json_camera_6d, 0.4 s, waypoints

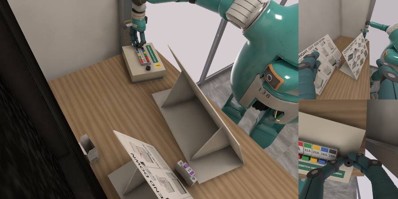R -57 -273 1055, -7 63 77, -57 -66 49, 13, tips 0 -18 145, 12 7 146, -12 17 146. L 401 96 376, -74 -24 63, 63 -59 51, 126, tips 0 75 145, 12 -74 147, -12 -74 147. Base. Camera 739, 7 -62 -78
{"right": {"position": [-0.057, -0.273, 1.055], "rotation": [-0.816, 0.413, -0.405, -0.574, -0.659, 0.485], "gripper": 0.013, "thumb": [0.000, -0.018, 0.145], "index": [0.012, 0.007, 0.146], "middle": [-0.012, 0.017, 0.146]}, "left": {"position": [0.401, 0.096, 0.376], "rotation": [-0.248, -0.775, -0.582, 0.629, -0.585, 0.511], "gripper": 0.126, "thumb": [0.000, 0.075, 0.145], "index": [0.012, -0.074, 0.147], "middle": [-0.012, -0.074, 0.147]}, "base": [0.000, 0.000, 0.000]}

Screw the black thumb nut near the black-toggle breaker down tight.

{"right": {"position": [-0.059, -0.275, 1.057], "rotation": [-0.945, -0.289, 0.152, 0.319, -0.719, 0.617], "gripper": 0.000, "thumb": [0.000, 0.003, 0.136], "index": [0.012, -0.008, 0.139], "middle": [-0.012, 0.000, 0.140]}, "left": {"position": [0.401, 0.096, 0.375], "rotation": [-0.247, -0.775, -0.581, 0.629, -0.585, 0.512], "gripper": 0.126, "thumb": [0.000, 0.075, 0.145], "index": [0.012, -0.074, 0.147], "middle": [-0.012, -0.074, 0.147]}, "base": [0.000, 0.000, 0.000]}
